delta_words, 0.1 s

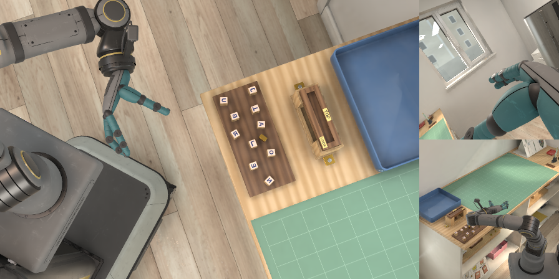R -122 950 168, 72 14 -68, -67 -10 -73, 81, tips 13 -10 103, 18 89 104, 3 90 105. Base. Camera 1319, -1 99 16, 100 1 0

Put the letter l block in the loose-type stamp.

R right 1 away 1 tipaway 0 B540491440
